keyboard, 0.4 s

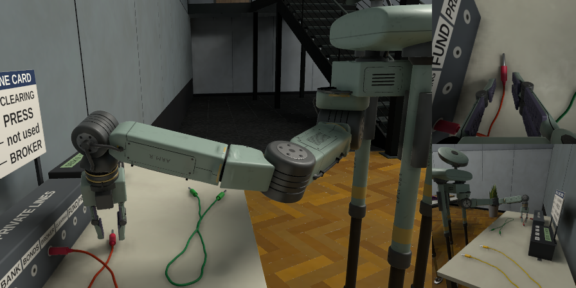R -244 370 703, -7 95 30, 96 -1 26, 32. Base. Camera 417, -1 25 97, 100 2 0

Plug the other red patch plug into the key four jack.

> a3 f21 w9
